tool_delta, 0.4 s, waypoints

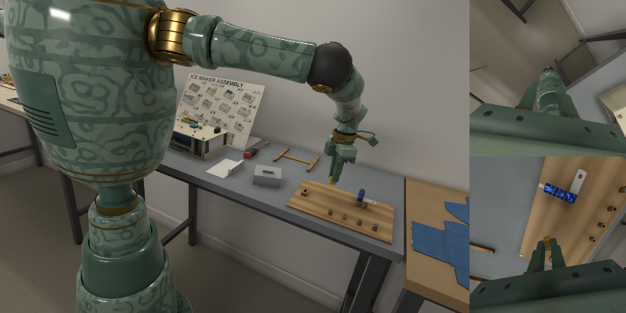R 348 396 760, 1 100 0, 5 0 -100, 13. L -547 309 1149, 0 100 0, 99 0 12, 38. Base. Camera 1332, 3 42 91, 100 -7 0

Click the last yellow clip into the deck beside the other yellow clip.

R396410449500499477487 L500500500 B500500500
